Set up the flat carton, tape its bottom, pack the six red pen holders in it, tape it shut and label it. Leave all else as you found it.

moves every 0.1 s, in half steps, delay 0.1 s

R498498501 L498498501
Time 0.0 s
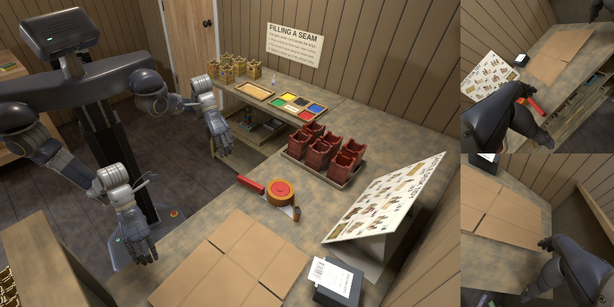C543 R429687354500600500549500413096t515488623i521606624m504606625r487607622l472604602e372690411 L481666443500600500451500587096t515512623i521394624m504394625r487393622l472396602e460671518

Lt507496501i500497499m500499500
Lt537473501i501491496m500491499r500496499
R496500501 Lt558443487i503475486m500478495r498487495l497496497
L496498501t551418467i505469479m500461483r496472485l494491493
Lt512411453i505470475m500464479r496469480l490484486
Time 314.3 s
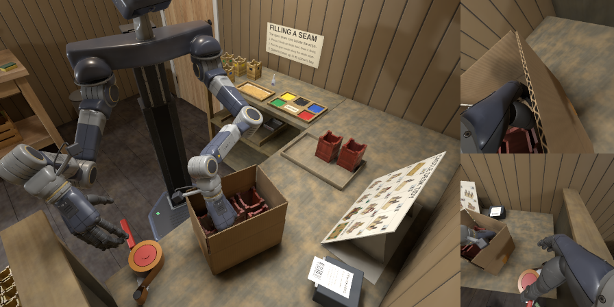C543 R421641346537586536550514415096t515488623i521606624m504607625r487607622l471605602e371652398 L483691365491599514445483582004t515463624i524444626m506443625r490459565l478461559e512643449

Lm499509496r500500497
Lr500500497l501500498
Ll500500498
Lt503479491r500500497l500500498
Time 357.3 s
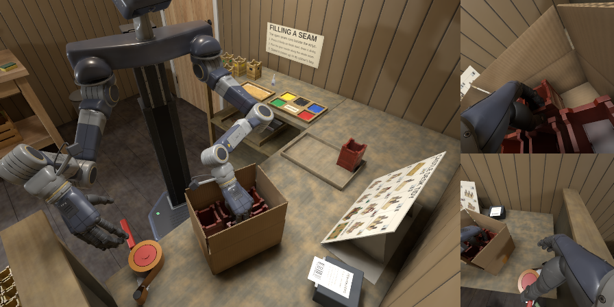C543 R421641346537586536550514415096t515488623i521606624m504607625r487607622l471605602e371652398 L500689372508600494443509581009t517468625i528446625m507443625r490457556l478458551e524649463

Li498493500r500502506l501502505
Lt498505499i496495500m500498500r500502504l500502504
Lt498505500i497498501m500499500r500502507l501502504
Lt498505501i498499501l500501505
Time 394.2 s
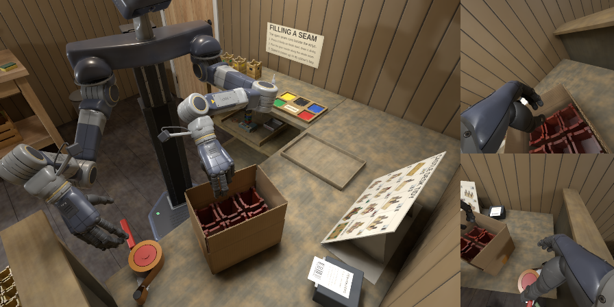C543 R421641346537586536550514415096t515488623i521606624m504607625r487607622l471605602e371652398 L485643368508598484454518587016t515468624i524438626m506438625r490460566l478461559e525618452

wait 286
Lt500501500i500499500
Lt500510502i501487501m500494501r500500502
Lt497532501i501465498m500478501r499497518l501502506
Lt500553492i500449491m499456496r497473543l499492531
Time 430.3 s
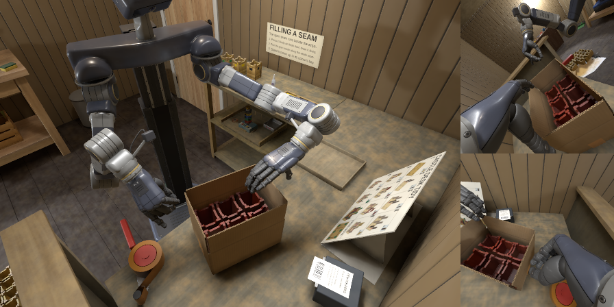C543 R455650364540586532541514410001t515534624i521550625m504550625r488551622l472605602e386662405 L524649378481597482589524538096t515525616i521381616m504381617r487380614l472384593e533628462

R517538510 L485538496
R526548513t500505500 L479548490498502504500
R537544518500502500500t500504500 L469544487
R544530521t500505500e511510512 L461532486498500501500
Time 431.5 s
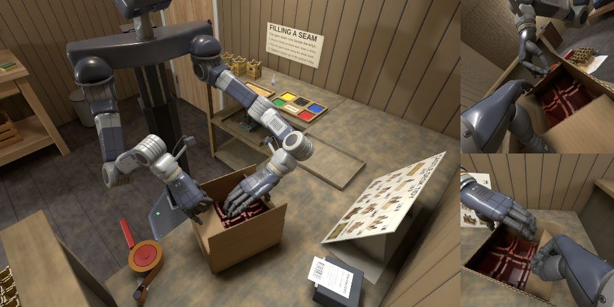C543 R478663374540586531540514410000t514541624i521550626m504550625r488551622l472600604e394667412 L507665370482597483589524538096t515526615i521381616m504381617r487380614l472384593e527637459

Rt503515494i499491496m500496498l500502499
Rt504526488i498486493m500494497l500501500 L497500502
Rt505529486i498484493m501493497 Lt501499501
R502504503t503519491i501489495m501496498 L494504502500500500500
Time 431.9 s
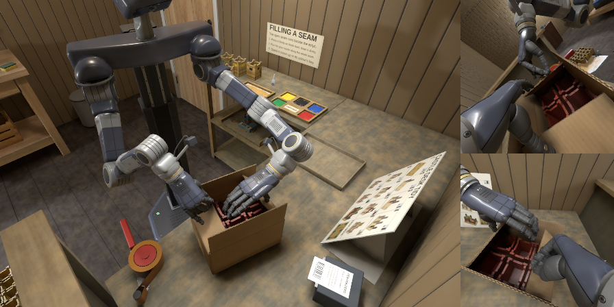C543 R478663375541586531541514410000t513543623i517551625m504549624r488551622l472603603e395667412 L507665370482597482589524538096t515525615i521381616m504381617r487380614l472384593e527637459

R506512505t505519491l500498501 L489512498
R516522509t504525486i498484492m500493496l500498501 L485522496502500496500
R524534513t504525487l500498501 L482532495503498493500
R526542513l500498501 L482542495505498489500
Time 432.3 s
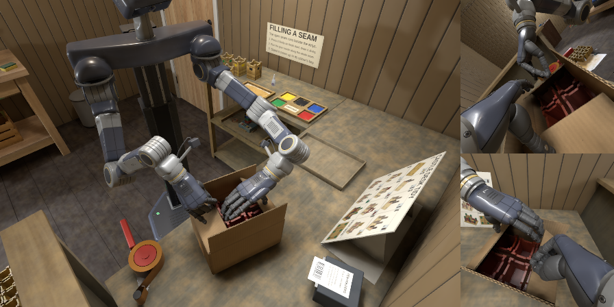C543 R481667376541586531540514410000t513546622i520551625m504548624r488551622l473599605e395669414 L504669369486598484590519539096t515525615i521381616m504381617r487380614l472384593e526638458

R524548513i499483492m501494497l500498501 L484548494508498487500
R517540510l500498501 L488548496507498485500
R507528507l500498501 L492544499506498484500
R494504502 L496536501505498487500t501500500
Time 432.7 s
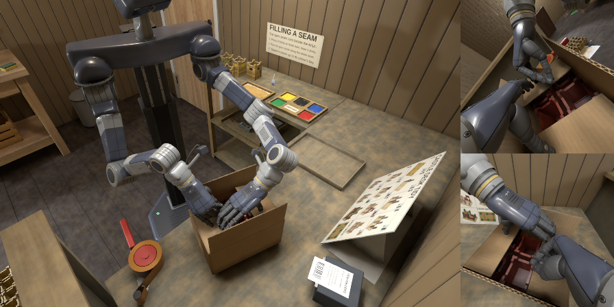C543 R484675377540586531540514410000t514547622i522550625m504549624r488549621l473596607e396671417 L502679367498599489591506540096t515525615i521381616m504381617r487380614l472384593e523639456

R477480494l500498501 L498526501506498491500
R462454490498500501500 L501518502504498495500
R454432490494500502500t504519491i497486494m501494498 L502514503502500496500
R456424504487498506500t503511495i498491496m500497499e491472467
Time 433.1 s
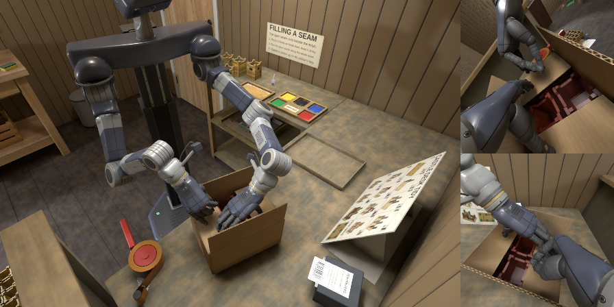C543 R478666376540587530540512409000t514547622i521551625m504549624r488551622l473594607e394669414 L502682367503600491591501541096t515525616i521381616m504380617r487380614l472384593e522639455

R464424525482498513500t502502498i500495498m500499500 L502508503t501501500
R477434548480498514500t502497500i504497499m500501500 Lm499500501
R491450565480498514500t501497500m500501500
R506472579484498511500i500499500
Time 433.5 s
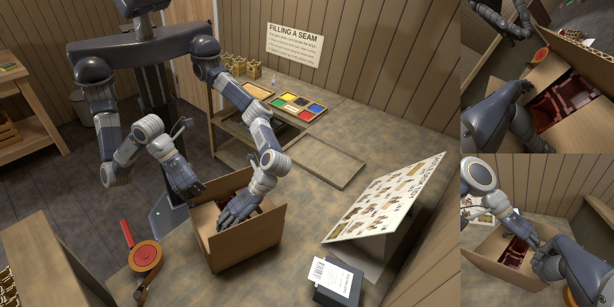C543 R472652384531593517541503409000t514543622i522551625m504550625r488551622l473594607e395664409 L502682367503600492591501541096t515525616i521381616m504381617r487380614l472384593e522639455

R520494588490500507500i500499500
R530516581
R537530567m500499500
R536534548
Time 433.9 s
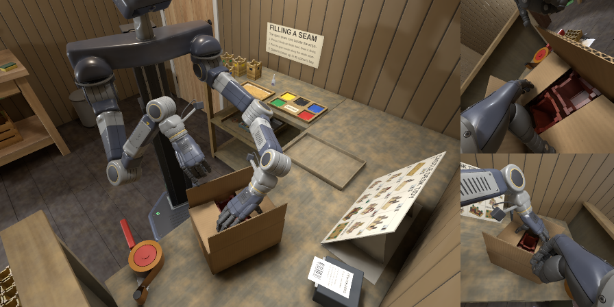C543 R477655401529595512540500409000t514542622i522551626m503550625r488551622l473594607e402666413 L502682367503600491591501541096t515525616i521381616m504381617r487380614l472384593e522639455

R532532529
R519522513
R507516507t501501500i499498500m501499500l500499500
Rl499499500
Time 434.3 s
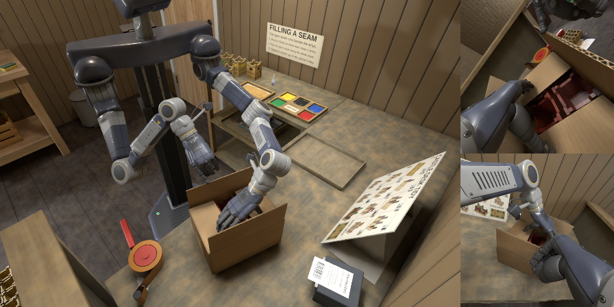C543 R481658404529595510540498408000t514542622i522551626m503550625r488551622l473599605e403667415 L501682367503600491591500541096t515525616i521381616m504381618r487380614l472384593e522639454

hold
Rl499498501 Lm500499500
R506510498
R508510490504496499500
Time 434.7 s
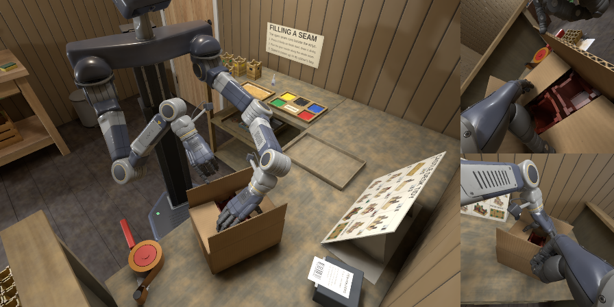C543 R482658404529595510540498408000t514541623i521550625m504550625r488551622l473598605e403667415 L501682367503600491591501541096t515525616i521381616m504381618r487380614l472384593e521639454

R512512479503496498500e488500494 Lt501501499
R516514467502498496500 Lm500498500
R519516457501500494500l499498501
R518514453498500494500l500499501
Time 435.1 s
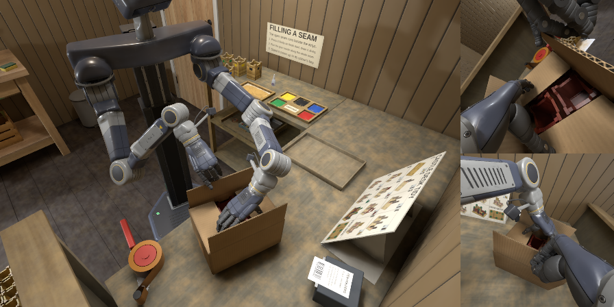C543 R486660397530595510541496409000t514541623i521550625m504549625r488551622l473595607e402667414 L502682367503600492591501541096t515525615i521381616m504380617r487380614l472384593e522639454

R515522455495500493500
R512530455493500493500
R507538458493500493500l500495502
R501540463494500492500
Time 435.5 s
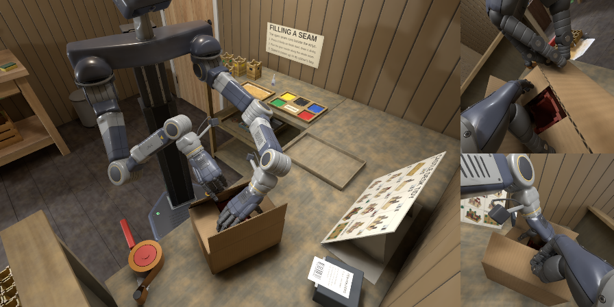C543 R489666388535594505541490409000t514541623i521550625m504548625r488549621l473593608e398669415 L502682367503600491591501541096t515525615i521381616m504380617r487380614l472384593e522639455

R495536472495500493500 Lm500500499
R491528480497500495500l500499500 Lm500501500
R491522487r499504502 Lt501500500
R491514491500502500500
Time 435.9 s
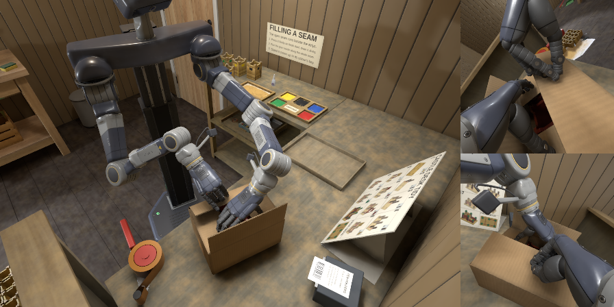C543 R489670385539592502541485410000t514541623i521550625m504548624r489546619l473591608e394673418 L502682367503600491591501541096t515525615i521381616m504380617r487380614l472384593e522639454

hold
hold
R491514494500502500500 L501488504t501498502i500505504m500505504r500506504l500505504
R487520492499502498500 L501466504502498499500t500489508i500512508m500512508r500513508l500511509e510480500
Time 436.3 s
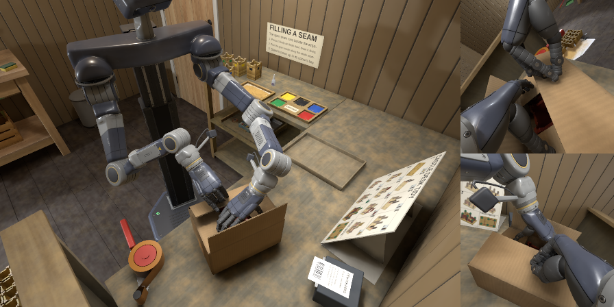C543 R489671384539592502541484410000t514541623i521550625m504547624r489546619l474591609e394673419 L502681367503600491591501541096t515525615i521382617m503380617r487381614l472385594e522639455

R483526493498502497500 L501442504501496502500i500513508m501513508r500513507l500511508
R478530493496502498500 L502424503501492504500i500516506m500514505r500513504l500510507
R481528494 L504422502502482506500t500490504i500514503m500513502r500512501l500509505
R487522495499500498500 L507430500501472509500t500487503i500512501m500512501r500513500l500507504
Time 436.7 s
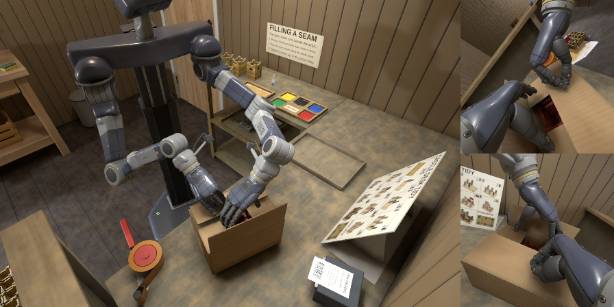C543 R486675383541591499541481411000t514541623i521550625m504549625r488546619l473587610e390677423 L502667368501600493588502548096t515513623i521401626m504397625r488398621l472398604e525634455

R490518497 L510444498502464513500t500488502m500512500r500513500l500505503
R493514497 L515454497504460517500t500490500i500507499m500512500r500513500e520492518
L515458497503458518500t500490500i500510500m500512500r500513500l501509503
L515460497503456518500t500490500i500511500m500512500r500511500
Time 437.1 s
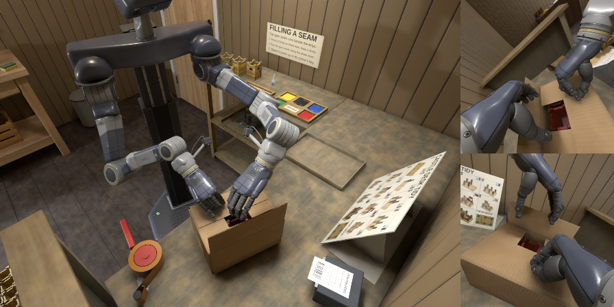C543 R486676382542591499541480411000t514541623i521550625m504549625r489546619l473587610e389678424 L505655367492599493569511571072t515499624i521412626m504412625r488414621l472405607e530632459

R494510499 L515468494503454518500t500488500i500510500m500505500r500505500l501509502
L516474491504454517500t500490500i500504500m500505500r500503500l500508501
R494512499 L518484490505456518500t500497500i500502500l500508500
L518492487503456518500t501486499i500509499m500508499e511506516
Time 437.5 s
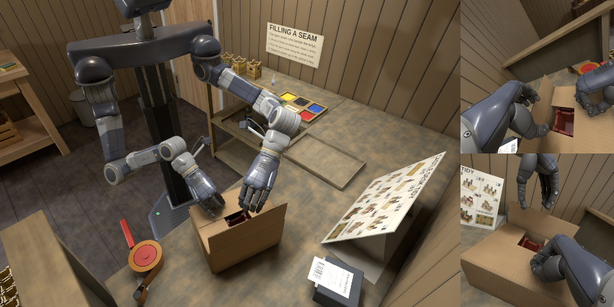C543 R486676382542591499541480411000t514541623i521550625m504549625r489546619l473587610e389678424 L509650365481598492539516591052t515487625i521421626m504420626r488421621l473417609e532634463

L520498486503456518500t500499500i500502500m500501500l500502500
R494514499 L521498485503456518500t501488498i500506499m500504499
L519500485504456517500t499504500i500496500m500498500
L519500485504454517500
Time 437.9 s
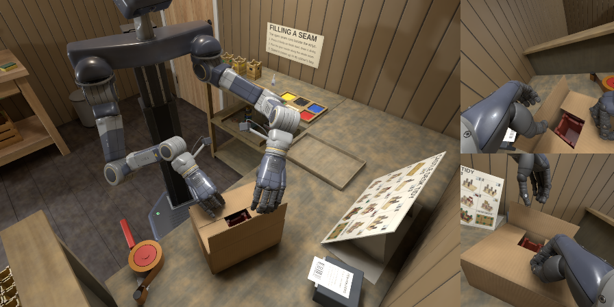C543 R486676382542591499541480411000t514541623i521550625m504549625r489546619l473587610e389678424 L514649362472595486505516599039t516479624i521426625m504424625r488421621l473419609e534635466

L519502485503454518500
R494516499t500502499 L517504486503456518500t500503500
L514512488503462515500e501504504
L510524493504468512500e501508509
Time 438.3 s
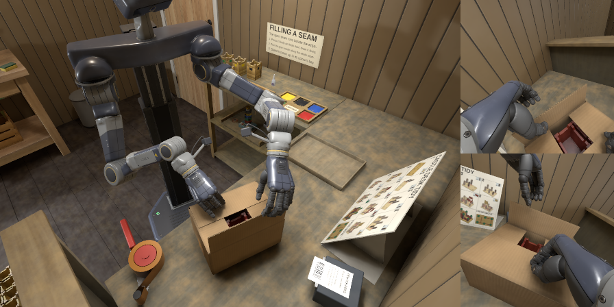C543 R486676382542591498541480411000t514541623i521550625m504549625r489546619l473587610e389678424 L518650359466591477471513595048t515485624i521422625m504422625r488421621l473419609e535637468

L502536503501478509500e500522514
R494518499 L494544516501486504500e500532522
L486536532e503532529
L479526544e506532537
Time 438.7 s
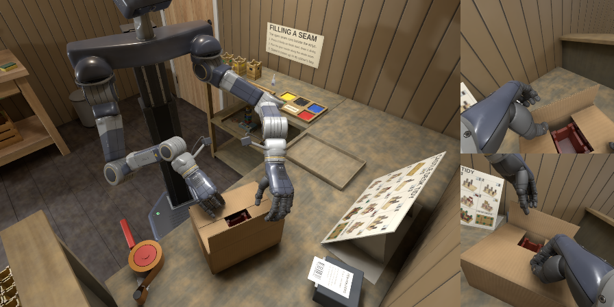C543 R486676382542591498541480411000t514541623i521550625m504549625r489546619l473587610e389678424 L517659362465590474459511591048t515485624i521422625m504422625r488421621l473419609e535643473

L477520548e506530537
L476522549e505530538
L474530547503500500500e500532539
L476540546e495534538
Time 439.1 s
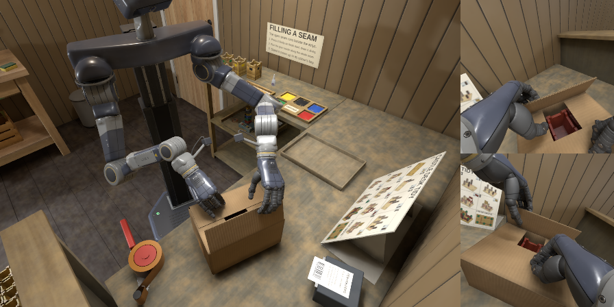C543 R486676382542591498541480411000t514541623i521550625m504549625r489546619l473587610e389678424 L513663372465590472459512590050t515485624i521421625m504419625r488418621l473419609e536649482

R494516499 L480550538m500503500r500504500e492536535
Rt501502500 L483556529m500504500e489536530
R496512498 L487554519r499505501e486530522
R496508498 L489548512e487524516
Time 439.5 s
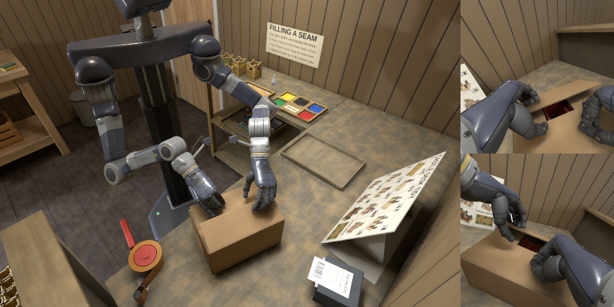C543 R486676382541591498541480411000t514541623i521550625m504549625r489546619l473587610e389678424 L510672379465590472459512590048t515485624i521422625m504422625r488419621l473419609e534657489

R494506499 L492540506m500500501r499504501e490518510
R494504499 L495528503m500499500r499505500e493510505
L496516501
R496504498
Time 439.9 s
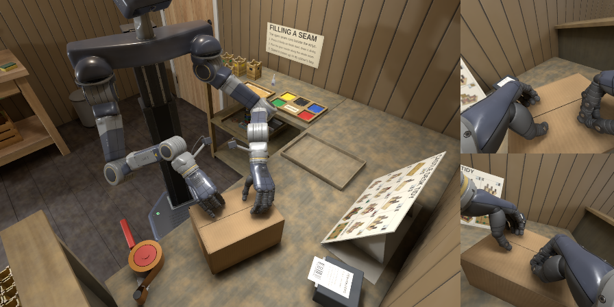C543 R486676382541591499541481411000t514541623i521550625m504549625r488547619l473587610e389677424 L510676379465590472459512590048t515485624i521422625m504422625r488420622l473419609e533659490

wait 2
R496498498t500497501i501506502m499505501r499507503l500505499 Lr499505500
R494490499t500477504i503524504m499522504r498522506e498494490
R492478499499502498500t499458502i502546502m499541503r497546504l500510496
R486472500500506500500t501453499i501544499m500548499r499548500l500511495 Lt500499501r500505500
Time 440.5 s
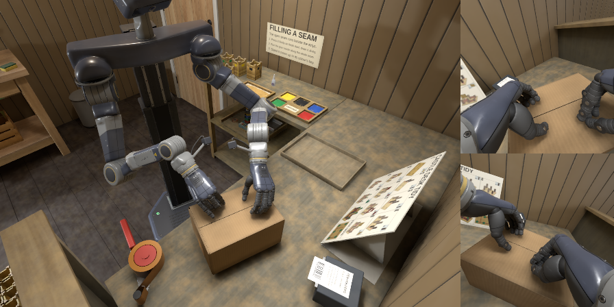C543 R485675382541591499540481411017t514530626i523562628m503562628r487560624l472591608e389676422 L510676379465590473459512591049t515485624i521422625m504422625r487420622l473419609e533659490

R466480500500512503500t501467496i498530497m501535496r499533497 Lr500505500
R443494498501518504500i498518496r501515497
R420508497500528507500r501507498l500503498
R404518496501534509500l500502499 Lr499506500
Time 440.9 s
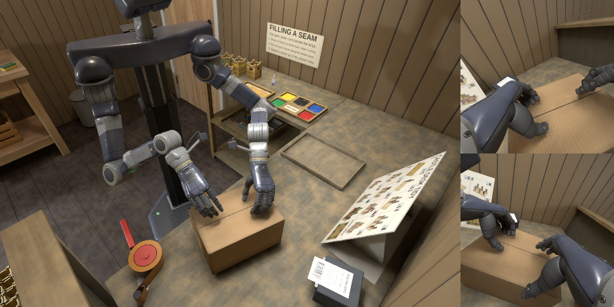C543 R476672381539592494530482407096t515490623i522601626m504604626r486601623l472601604e386679425 L510676379465590473459512591048t515485625i521422625m504422625r488420622l473419609e533659490

R397524496500536510500t501500500i499502499
R393526497501536512500l500500501e468526549
R393528497501538512500l500499500e471522552 Lt500500499
R392528495501538512500e475520559
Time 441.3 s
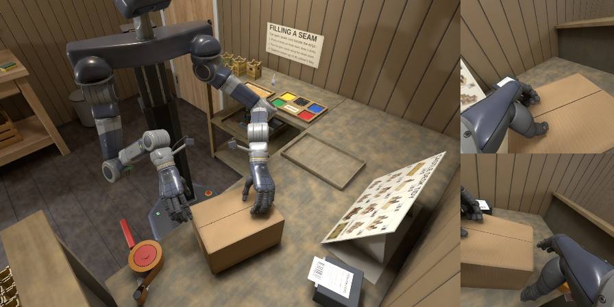C543 R453677380529594485505483402096t515489623i521600626m504605625r487605622l472603603e380685437 L510676379465590473459512591048t515485625i521422625m504422625r487420622l473419609e533659490

R393528497501538512500e480518563
R393528497501538512500 Lr500506499
R393528494501538512500l499504498 L497514502
R393528494501538512500 Lr500507499
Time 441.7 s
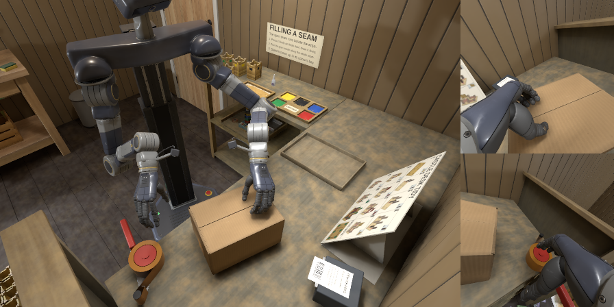C543 R429683379517596479478483404096t515489623i521600626m504605625r487605622l473599605e376688452 L510676379465590473459512591048t515485624i521422625m504422625r487421622l473419609e533659490

R402526496500536510500 Lr500506500
R412524496501532509500
R432518497500524507500 Lr500505500
R452512497499516506500 Lt499499501
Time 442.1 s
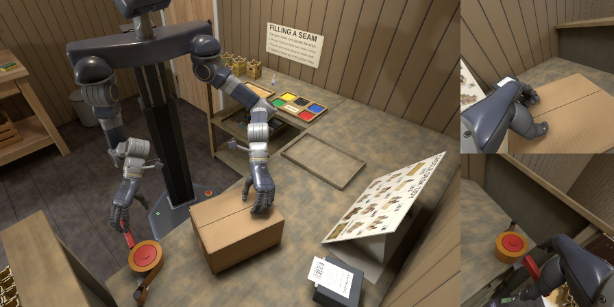C543 R408689377505597477456481412096t515489623i521600626m504605625r487605622l472603603e377689463 L510676379465590473459512591048t515485624i521422625m504422625r488422621l473419609e533659490

R476506500500508503500
hold
Lr499504500
Lt499500500
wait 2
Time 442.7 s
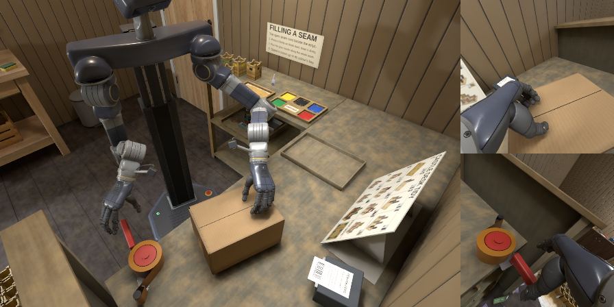C543 R404690377502597476452480415096t515489623i521600626m504605625r487605622l472603603e377689464 L510676379465590473459512591048t515484625i521422625m504422625r488422621l473419609e533659490

R500500500
R499502498
Lr499503500
Lt499500499
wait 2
Rt514499500
